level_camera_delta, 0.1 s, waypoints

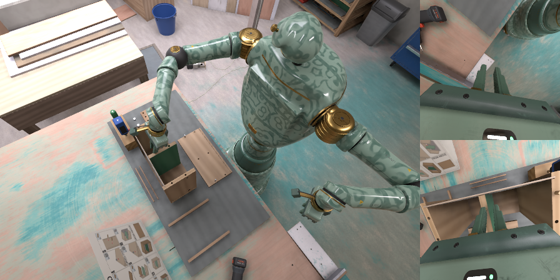R -203 885 400, -23 96 -18, -55 2 83, 16. L 385 862 151, 0 100 0, 53 0 85, 18. Base. Camera 1183, 3 89 45, 100 -4 0

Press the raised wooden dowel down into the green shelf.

R499521500504500499501 L497500498500500500500 B500500500
